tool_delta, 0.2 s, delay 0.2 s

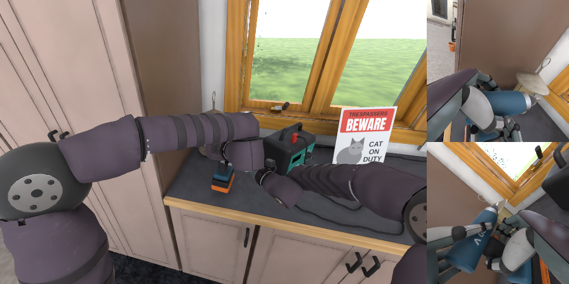R 45 411 543, -94 4 33, 33 -3 94, 42, tips 15 11 140, 21 71 141, 4 65 141, -13 66 136, -27 63 120. L 42 365 556, 28 56 78, 94 0 -33, 46, tips 15 -11 140, 20 -74 141, 3 -70 141, -13 -65 136, -28 -66 121. Camera 605, 0 54 84, 100 0 0

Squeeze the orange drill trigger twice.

R500499500500500500509t500495500i500505500m500506500r500505500l500504501 L502500497500500500485t506466492i499523494m501513494r500501500l500500500
